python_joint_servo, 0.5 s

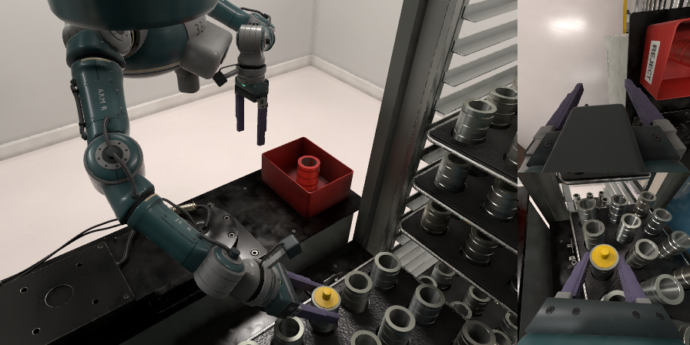R joints 30 55 -42 45 -50 40 -83, 450 -398 85, 70 33 -63, 43 -90 0, 49. L joints 55 18 -73 117 62 -102 134, 241 12 153, 0 -11 -99, 70 -71 7, 80. Torso joints 628. Camera 405 -831 701, -13 78 -62, 99 17 0
right.servo_j([0.519, 0.959, -0.725, 0.794, -0.874, 0.697, -1.449])
right.gripper.move(0.049)
left.servo_j([0.956, 0.317, -1.271, 2.048, 1.074, -1.783, 2.341])
left.gripper.move(0.080)
torso.move(0.628)

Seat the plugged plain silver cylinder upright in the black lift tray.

right.servo_j([0.546, 0.882, -0.704, 0.654, -0.864, 0.740, -1.546])
right.gripper.move(0.039)
